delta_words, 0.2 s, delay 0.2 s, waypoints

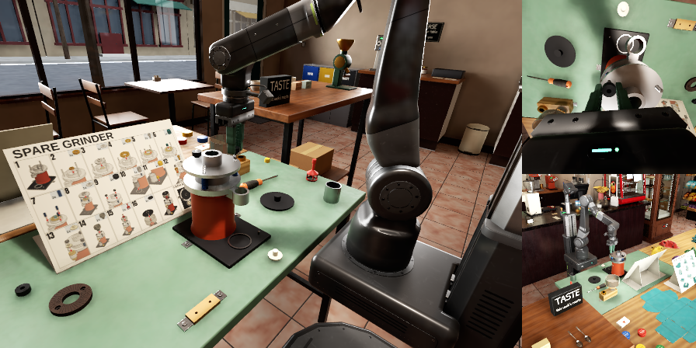R -55 263 707, 0 100 0, -47 0 -88, 25. Base. Camera 515, 2 43 90, 100 -5 0

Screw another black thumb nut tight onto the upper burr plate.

R down 17 near 1 close 25 B500500500
